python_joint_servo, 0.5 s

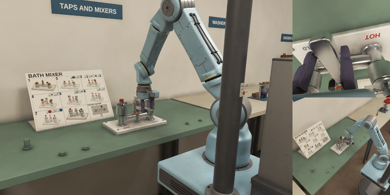R joints -23 27 -19 119 3 43 -17, 487 58 109, 0 0 -100, 1 100 0, 42. Torso joints 531. Base. Camera -381 664 397, 80 -57 -21, -58 -82 1
arm.servo_j([-0.399, 0.468, -0.337, 2.070, 0.060, 0.745, -0.290])
arm.gripper.move(0.042)
torso.move(0.531)
base.move(0.000, 0.000, 0.000)

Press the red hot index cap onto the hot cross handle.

arm.servo_j([-0.404, 0.466, -0.341, 2.070, 0.054, 0.747, -0.283])
arm.gripper.move(0.027)
